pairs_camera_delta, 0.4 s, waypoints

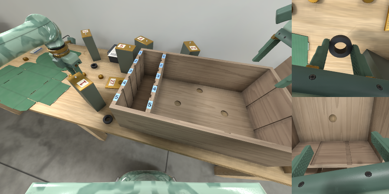R 381 -85 322, -1 58 81, 6 -81 58, 110. L -347 -112 531, 1 58 81, 93 30 -23, 40. Base. Head 0 54. Camera 450, 0 -58 -81

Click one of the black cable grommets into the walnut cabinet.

R: position x=+0 y=+0 z=+0 | L: position x=+0 y=-77 z=-107 rotation rx=-0.3 ry=+0.0 rz=+0.0 grip=-10
